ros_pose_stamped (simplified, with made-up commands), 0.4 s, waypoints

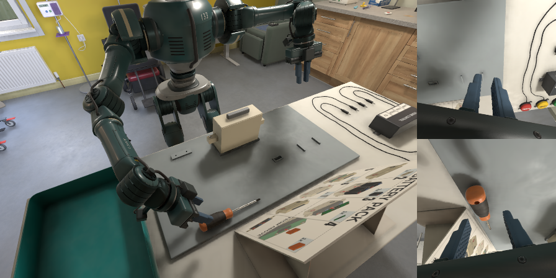R 644 -217 79, 13 56 -82, -99 1 -15, 52. L 414 327 210, 27 8 -96, 30 94 17, 17. Base. Camera 865 -293 571, -65 30 -70, 45 89 -3
right_pose: {position: {x: 0.6443, y: -0.2170, z: 0.0786}, orientation: {x: -0.686, y: 0.661, z: 0.157, w: 0.260}}
right_gripper: {position: 0.0517}
left_pose: {position: {x: 0.4144, y: 0.3272, z: 0.2099}, orientation: {x: 0.163, y: 0.976, z: 0.064, w: 0.128}}
left_gripper: {position: 0.0171}
base: {forward: 0.0000, left: 0.0000, turn_left: 0.000}

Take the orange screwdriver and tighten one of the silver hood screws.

right_pose: {position: {x: 0.6579, y: -0.1874, z: 0.0339}, orientation: {x: -0.682, y: 0.664, z: 0.159, w: 0.263}}
left_pose: {position: {x: 0.4143, y: 0.3272, z: 0.2097}, orientation: {x: 0.163, y: 0.976, z: 0.064, w: 0.128}}
base: {forward: -0.0001, left: -0.0001, turn_left: 0.000}
